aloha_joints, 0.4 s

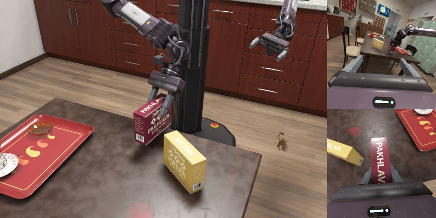R joints 21 52 -37 90 -41 -70 -51, 534 -422 865, 37 -52 -77, -81 -58 0, 45. L joints -17 60 -38 113 4 28 -137, 378 98 944, 54 -84 -7, -81 -54 21, 110. Torso joints 807. Camera 1347 -697 1401, -80 30 -53, 34 94 1
[-0.300, 1.052, -0.660, 1.972, 0.073, 0.486, -2.391, 1.00, 0.370, 0.902, -0.654, 1.578, -0.724, -1.216, -0.885, 0.41, 0.807]

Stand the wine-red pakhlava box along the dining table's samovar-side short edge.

[-0.300, 1.052, -0.660, 1.972, 0.073, 0.486, -2.391, 1.00, 0.383, 1.115, -0.844, 1.703, -0.516, -0.961, -1.080, 0.35, 0.807]
